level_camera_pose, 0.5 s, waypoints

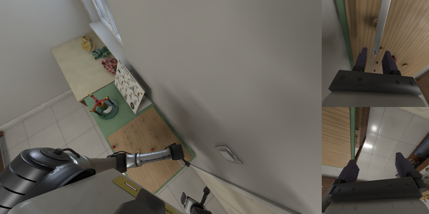R 172 758 -269, 0 100 0, 89 0 -46, 94. L 88 818 -8, 0 100 1, -81 0 -59, 40. Base. Head 27 68. Camera 961, 0 93 38, 100 0 0
R543690183500600500589500454094 L522704248500600501419500441040 B500500500 E500500

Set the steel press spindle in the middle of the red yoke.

L529714239500600500420500440040
